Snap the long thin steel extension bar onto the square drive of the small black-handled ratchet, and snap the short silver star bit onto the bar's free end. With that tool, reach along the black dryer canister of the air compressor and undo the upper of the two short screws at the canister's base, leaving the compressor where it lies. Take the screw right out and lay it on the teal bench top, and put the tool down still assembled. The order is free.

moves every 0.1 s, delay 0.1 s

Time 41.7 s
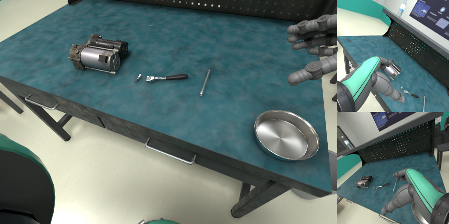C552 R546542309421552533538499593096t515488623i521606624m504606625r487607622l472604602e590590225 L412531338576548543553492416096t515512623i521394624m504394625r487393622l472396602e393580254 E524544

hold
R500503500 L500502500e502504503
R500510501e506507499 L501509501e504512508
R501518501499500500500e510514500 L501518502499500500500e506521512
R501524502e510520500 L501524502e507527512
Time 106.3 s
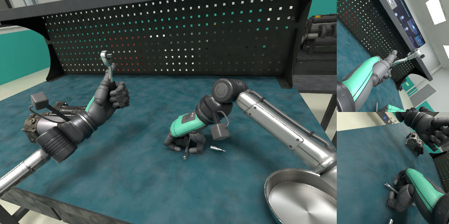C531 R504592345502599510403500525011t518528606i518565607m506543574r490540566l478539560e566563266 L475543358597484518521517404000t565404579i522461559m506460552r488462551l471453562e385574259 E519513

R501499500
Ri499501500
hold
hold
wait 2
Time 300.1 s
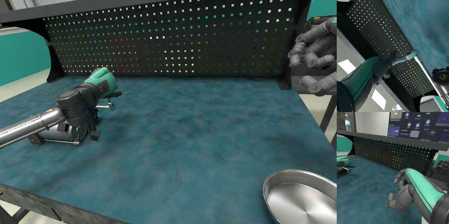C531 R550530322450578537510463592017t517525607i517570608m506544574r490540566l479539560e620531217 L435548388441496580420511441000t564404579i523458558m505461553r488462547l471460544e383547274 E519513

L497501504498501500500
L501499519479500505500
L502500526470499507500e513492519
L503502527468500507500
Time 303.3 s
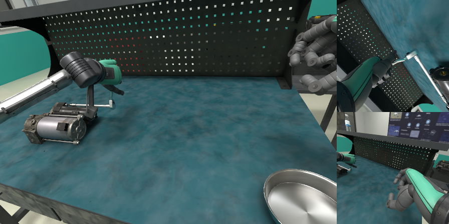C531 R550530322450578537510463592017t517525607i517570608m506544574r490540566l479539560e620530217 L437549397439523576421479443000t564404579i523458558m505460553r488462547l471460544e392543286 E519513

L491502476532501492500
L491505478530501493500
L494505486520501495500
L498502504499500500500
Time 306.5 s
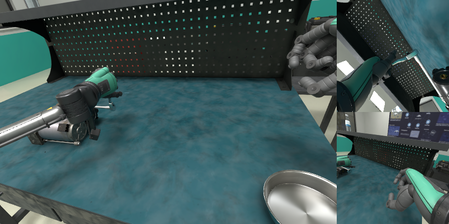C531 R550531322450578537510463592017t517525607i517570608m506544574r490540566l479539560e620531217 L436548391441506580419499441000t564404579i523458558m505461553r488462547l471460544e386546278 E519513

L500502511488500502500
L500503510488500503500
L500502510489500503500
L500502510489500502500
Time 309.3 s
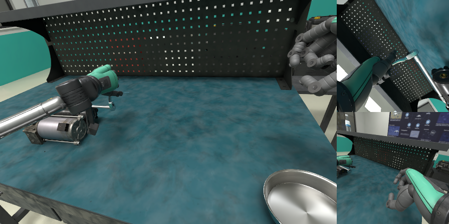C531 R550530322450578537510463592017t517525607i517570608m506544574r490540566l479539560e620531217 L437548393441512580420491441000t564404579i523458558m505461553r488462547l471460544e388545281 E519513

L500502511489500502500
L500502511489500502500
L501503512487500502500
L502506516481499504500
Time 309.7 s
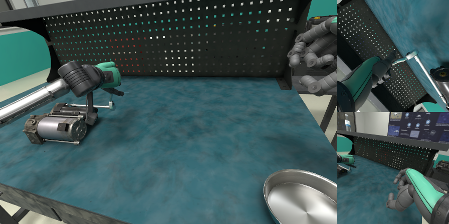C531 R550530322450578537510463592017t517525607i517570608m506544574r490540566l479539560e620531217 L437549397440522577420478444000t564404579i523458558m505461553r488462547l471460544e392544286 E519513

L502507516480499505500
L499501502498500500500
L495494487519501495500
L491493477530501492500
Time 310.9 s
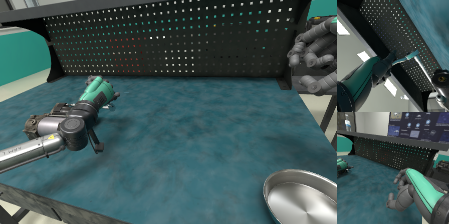C531 R550530322450578537510463592017t517525607i517570608m506544574r490540566l479539560e620531217 L435548384442487580419521445000t564404579i523458558m505461553r488462547l471460544e383547273 E519513

L499498510491500501500
L499498510491500502500
L499500510490500502500e504495506
L499500510490500501500
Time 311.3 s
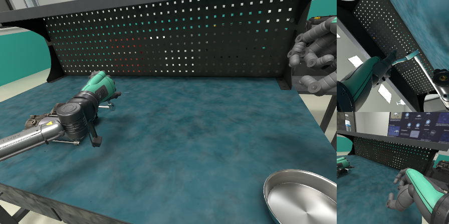C531 R550530322450578537510463592017t517525607i517570608m506544574r490540566l479539560e620531217 L435547388442496581419510442000t564404579i523458558m505461553r488462547l471460544e384547275 E519513

L499500510490500501500
L500502511489500502500
L500502511489500502500
L500502511489500502500
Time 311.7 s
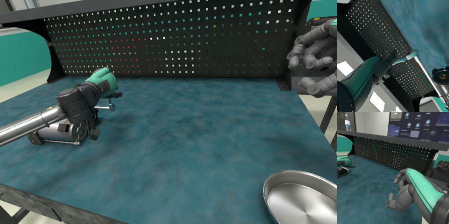C531 R550531322450578537510463592017t517525607i517570608m506544574r490540566l479539560e620531217 L436548392441507580419498441000t564404579i523458558m505461553r488462547l471460544e386546279 E519513

L500502511489500502500
L500502511489500502500
L500502510489500501500
L500501510489500501500
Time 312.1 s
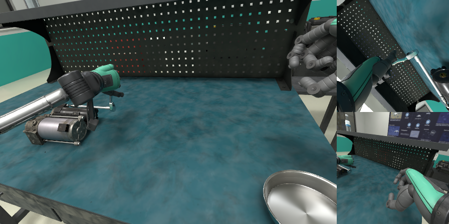C531 R550531322450578537510463592017t517525607i517570608m506544574r490540566l479539560e620531217 L437549396440518578420482442000t564404579i523458558m505461553r488462547l471460544e391545285 E519513

L500502512487500502500
L502506516480499504500
L502506515481500504500
L499500501500500499500
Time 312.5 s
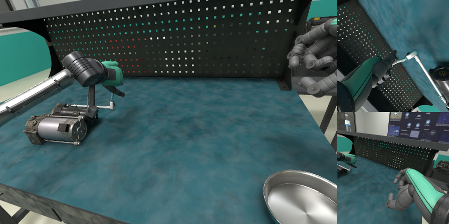C531 R550531322450578537510463592017t517525607i517570608m506544574r490540566l479539560e620531217 L438551400438531572422468447000t564404579i523458558m505461553r488462547l471460544e398544291 E519513

L494494486520500494500
L491493477530500492500
L490496475533501491500
L490499476533501491500
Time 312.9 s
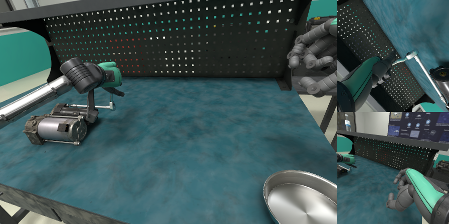C531 R550531322450578537510463592017t517525607i517570608m506544574r490540566l479539560e620531217 L437549396439520577421482442000t564404579i523458558m505461553r488462547l471460544e392545285 E519513

L491502478532501492500
L491505480530501493500
L494504488518501495500
L497502500503500498500
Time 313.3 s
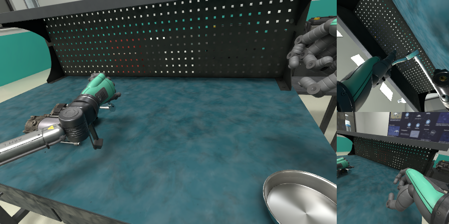C531 R550531322450578537510463592017t517525607i517570608m506544574r490540566l479539560e620531217 L435548386441489580420518443000t564404579i523458558m505461553r488462547l471460544e383548274 E519513

L499499508494500501500e501495503
L499498510491500502500
L498498509491500501500
L499499509490500501500
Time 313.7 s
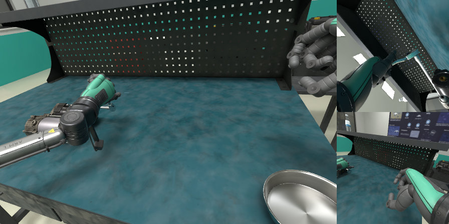C531 R550531322450578537510463592017t517525607i517570608m506544574r490540566l479539560e620531217 L435548386441491580419515443000t564404579i523458558m505461553r488462547l471460544e383547275 E519513

L500500515484500503500
L502501523475500505500
L503502527469500506500
L503504528467500507500
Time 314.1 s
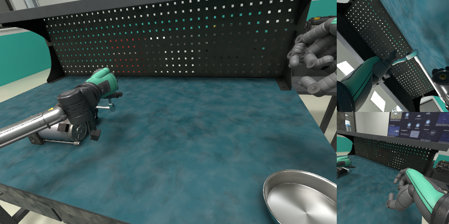C531 R550531322450578537510463592017t517525607i517570608m506544574r490540566l479539560e620531217 L436548392440508580420495440000t564404579i523458558m505461553r488462547l471460544e387546280 E519513

L504508525468500507500
L503508519474501505500
L501504510485501502500
L499501503
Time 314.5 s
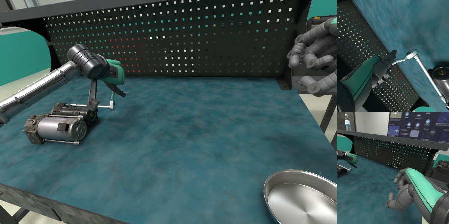C531 R550531322450578537510463592017t517525607i517570608m506544574r490540566l479539560e620531217 L439552402437535569423461449000t564404579i523458558m505461553r488462547l471460544e401543293 E519513

hold
hold
L496495492512500496500
L494492483524500493500
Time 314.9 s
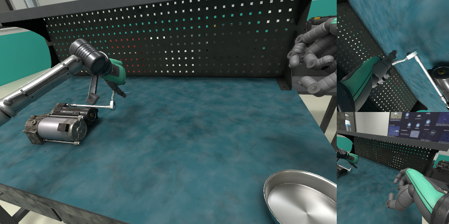C531 R550531322450578537510463592017t517525607i517570608m506544574r490540566l479539560e620531217 L439553402437538568423459451000t564404579i523458558m505461553r488462547l471460544e403542295 E519513

L492492477530501492500
L491496475532501491500
L491499475533501491500
L491501477532501492500
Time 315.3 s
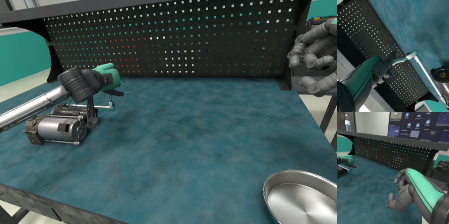C531 R550531322450578537510463592017t517525607i517570608m506544574r490540566l479539560e620531217 L437549394440513579420489441000t564404579i523458558m505461553r488462547l471460544e389546282 E519513

L491504479530501492500e488502483
hold
L498499507494500501500
L502498521477499505500
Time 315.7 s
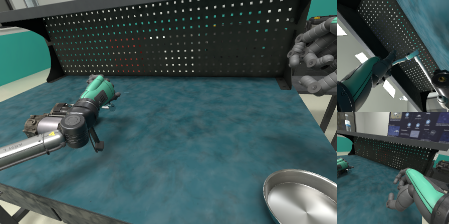C531 R550530322450578537510463592017t517525607i517570608m506544574r490540566l479539560e620531217 L435548385441488580420520444000t564404579i523458558m505461553r488462547l471460544e383547274 E519513

L503500526470500506500
L503502528467500506500
L504503528467500506500
L504507525468501506500
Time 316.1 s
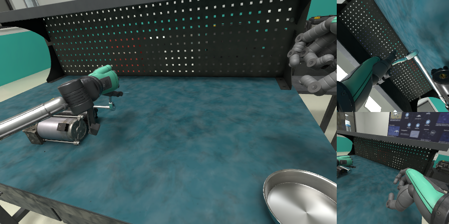C531 R550530322450578537510463592017t517525607i517570608m506544574r490540566l479539560e620531217 L437549394439514578421488440000t564404579i523458558m505461553r488462547l471460544e389545283 E519513

L503508519474502505500
L499501503494501500500
L495494488516501495500
L491492478528501492500
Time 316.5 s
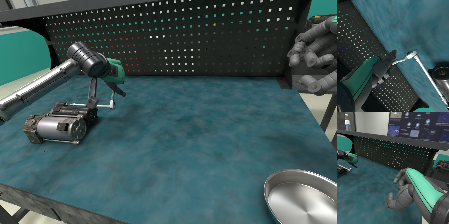C531 R550530322450578537510463592017t517525607i517570608m506544574r490540566l479539560e620531216 L438551401437533571423464448000t564404579i523458558m505461553r488462547l471460544e399543291 E519513

L490495475532501491500
L490499475533501491500
L491502477532501491500
L491504478530501492500
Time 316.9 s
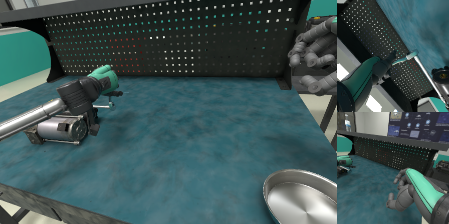C531 R550530322450578537510463592017t517525607i517570608m506544574r490540566l479539560e620531217 L436548391440505580420499440000t564404579i523458558m505461553r488462547l471460544e386546278 E519513

hold
L499500507494501501500e501495502
L502498521477500505500e508492513
L503500526469500506500
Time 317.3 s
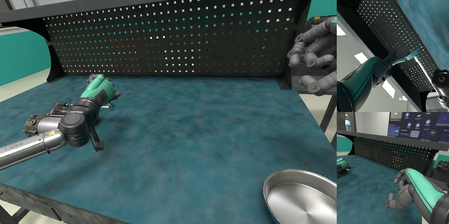C531 R550530322450578537510463592017t517525607i517570608m506544574r490540566l479539560e620531217 L435548386441492580420515442000t564404579i523458558m505461553r488462547l471460544e384547275 E519513

L504503527467500507500
L504503527467500507500
L504506525468501506500
L504508521471501505500
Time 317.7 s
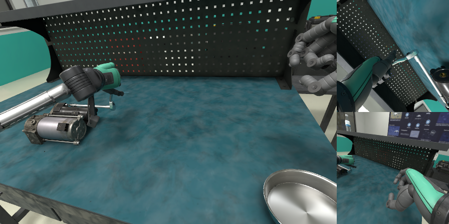C531 R550530322450578537510463592017t517525607i517570608m506544574r490540566l479539560e620531217 L438550398438525574422474443000t564404579i523458558m505461553r488462547l471460544e397543290 E519513

L502505512482501503500
hold
L499499499
L499499499500501499500
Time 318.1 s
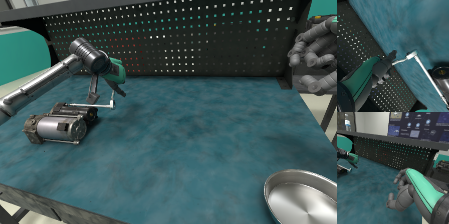C531 R550530322450578537510463592017t517525607i517570608m506544574r490540566l479539560e620531216 L439552402436537567423459451000t564404579i523458558m505461553r488462547l471460544e403542294 E519513

L499499499502501499500
L497495492512500497500
L494492483523500494500
L492492477529501492500
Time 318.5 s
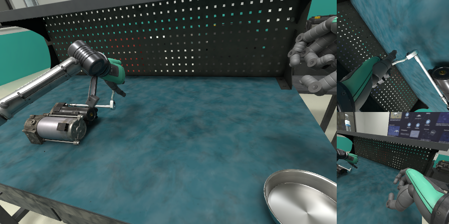C531 R550530322450578537510463592017t517525607i517570608m506544574r490540566l479539560e620531216 L438551401437533570423464448000t564404579i523458558m505461553r488462547l471460544e400543292 E519513

L492495474531501491500
L492498475532501492500
L493501476532501492500
L493504478530501493500
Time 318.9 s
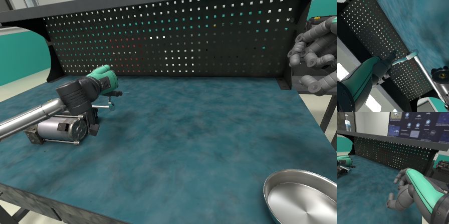C531 R550530322450578537510463592017t517525607i517570608m506544574r490540566l479539560e620531217 L436548391440506580420500440000t564404579i523458558m505461553r488462547l471460544e386546278 E519513

hold
L500499506494500501500e502494504
L503497516482500504500e506493510
L503498514483500504500
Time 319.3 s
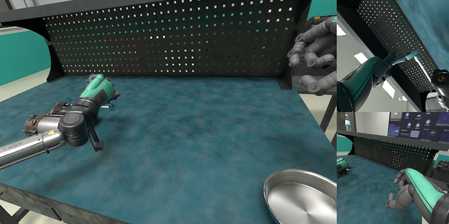C531 R550530322450578537510463592017t517525607i517570608m506544574r490540566l479539560e620531217 L435547387441495580420513442000t564404579i523458558m505461553r488462547l471460544e384546276 E519513

L502500511487500503500
L501500509488500502500
L501500509488501502500
L501501509489501502500
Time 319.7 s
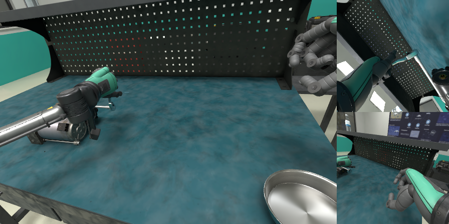C531 R550530322450578537510463592017t517525607i517570608m506544574r490540566l479539560e620531217 L436548392440508580420496441000t564404579i523458558m505461553r488462547l471460544e387545279 E519513

L501501509489500502500
L501501510488500502500
L502501510488500502500
L502501509489500502500
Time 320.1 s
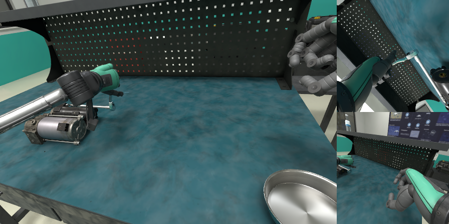C531 R550530322450578537510463592017t517525607i517570608m506544574r490540566l479539560e620531217 L437549395440517578420485442000t564404579i523458558m505461553r488462547l471460544e390545283 E519513

L502501510487500502500
L503504514481500504500
L504506514480500504500
L500500501498500500500
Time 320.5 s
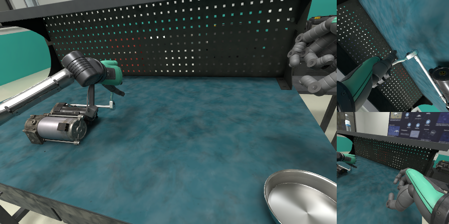C531 R550530322450578537510463592017t517525607i517570608m506544574r490540566l479539560e620531217 L438551400438530573422468446000t564404579i523458558m505461553r488462547l471460544e397543290 E519513

L496493486518500495500
L492492476529501492500
L492495474532501491500
L492499475533501492500
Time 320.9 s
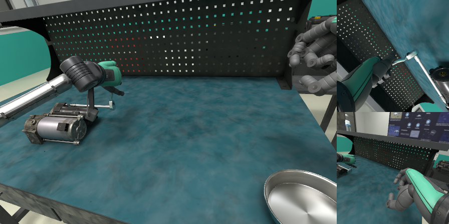C531 R550530322450578537510463592017t517525607i517570608m506544574r490540566l479539560e620531217 L437549396439520577421481442000t564404579i523458558m505461553r488462547l471460544e392545285 E519513

L492502477532501492500
L493504478530501492500
L496503490514501496500
L501500508491501502500
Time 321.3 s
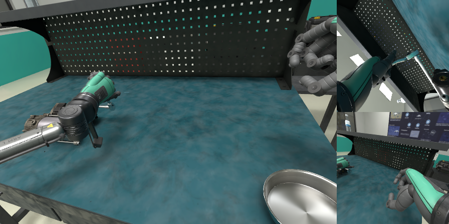C531 R550530322450578537510463592017t517525607i517570608m506544574r490540566l479539560e620531217 L435548386441490580420518443000t564404579i523458558m505461553r488462547l471460544e383548274 E519513

L503497516481500504500e506493510
L502499514484500503500
L502500510488501502500
L501501509489501502500
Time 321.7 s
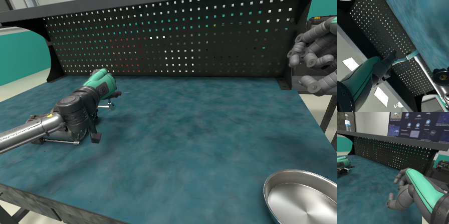C531 R550530322450578537510463592017t517525607i517570608m506544574r490540566l479539560e620531217 L436548390441501580420505441000t564404579i523458558m505461553r488462547l471460544e385546277 E519513

L501501509488500502500
L501501509488500502500
L501501509489501502500
L501501509489501502500
